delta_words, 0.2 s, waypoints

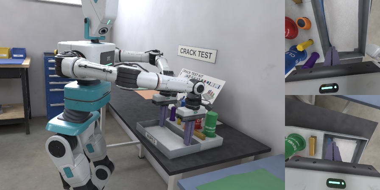R 239 458 873, 0 100 0, -87 0 -48, 2. L 141 458 1053, 0 100 0, -88 0 -48, 2. Base. Camera 489, 2 28 96, 100 -8 0

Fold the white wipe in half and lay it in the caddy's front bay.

R right 1 cw 1 open 20 L right 1 away 1 tipaway 0 open 20 B500500500
